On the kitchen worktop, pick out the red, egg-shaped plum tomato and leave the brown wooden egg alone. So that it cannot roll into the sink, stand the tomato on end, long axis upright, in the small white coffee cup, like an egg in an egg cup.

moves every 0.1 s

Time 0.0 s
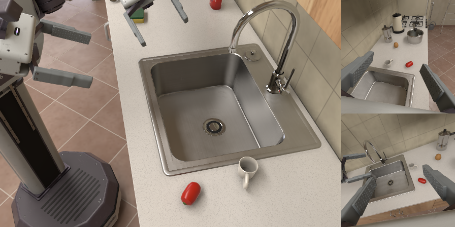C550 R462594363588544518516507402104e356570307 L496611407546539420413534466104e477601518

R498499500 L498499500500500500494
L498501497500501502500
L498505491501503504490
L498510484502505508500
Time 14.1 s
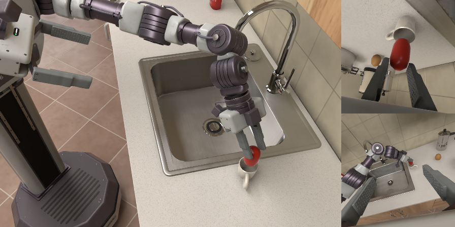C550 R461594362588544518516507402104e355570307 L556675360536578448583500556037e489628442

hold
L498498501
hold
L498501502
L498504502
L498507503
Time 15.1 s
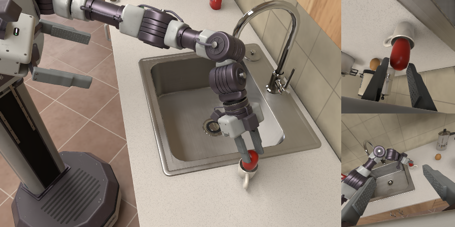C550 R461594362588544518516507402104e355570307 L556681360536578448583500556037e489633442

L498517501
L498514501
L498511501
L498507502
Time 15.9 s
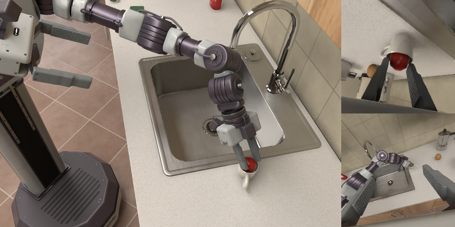C550 R461594362588544518516507402104e355570307 L556689360536578448583500556037e488637443

hold
L498499502500500500510
hold
hold
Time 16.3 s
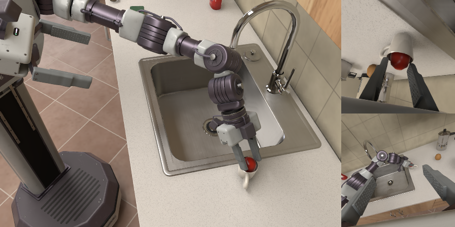C550 R461594362588544518516507402104e355570307 L556689360536578448583500556044e488637443

hold
L498497501500500500507
L497493502
L496487504500500500509
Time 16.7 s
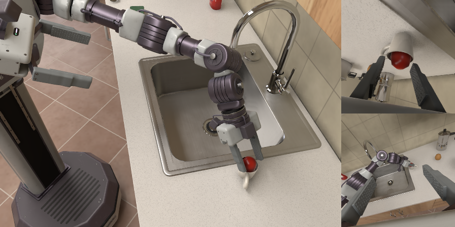C550 R461594362588544518516507402104e355570307 L555689360535578448583500556054e488637443

L495481507
L492475510500500500509
L489469514
L487468518
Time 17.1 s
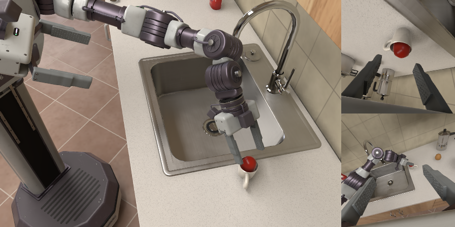C550 R461594362588544518516507402104e355570307 L553679364536578448582500557068e490635448

L486470518
L488475516
L490480513e503491510
L492487509e503490508
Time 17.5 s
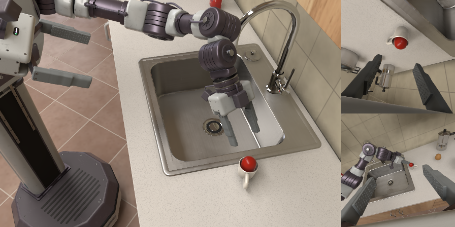C550 R461594362588544518516507402104e355570307 L549669370536578448582500557068e492633454

hold
hold
hold
hold
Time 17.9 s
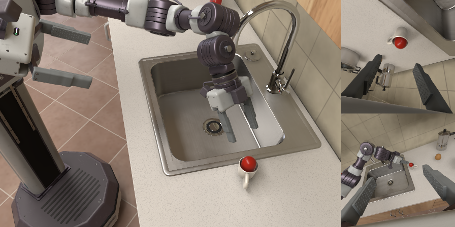C550 R461594362588544518516507402104e355570307 L548668371536578448582500557068e492631456

hold
hold
hold
hold
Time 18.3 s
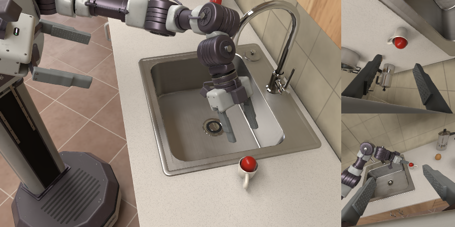C550 R461594362588544518516507402104e355570307 L548668371535578448583500556068e492631456

hold
hold
hold
hold
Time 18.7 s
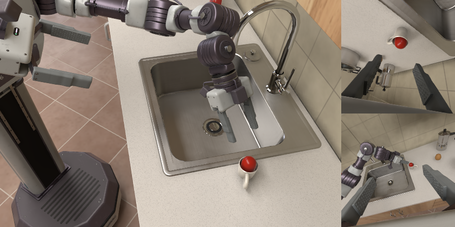C550 R461594362588544518516507402104e355570307 L548668371535578448583500556068e492631456

done
